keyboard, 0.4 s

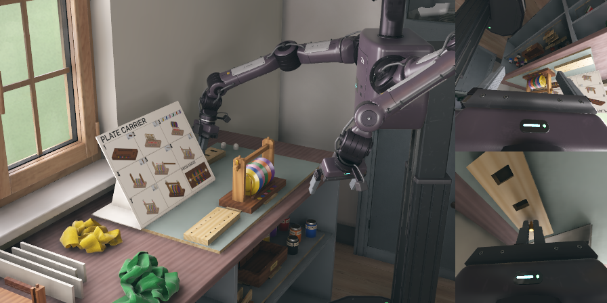R -101 915 2333, -20 97 -15, 60 0 -80, 9. L 292 733 1615, -14 82 55, -97 0 -25, 110. Base. Camera 973, 0 36 93, 100 0 0

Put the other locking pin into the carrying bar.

R> d2 r31 s1 x9
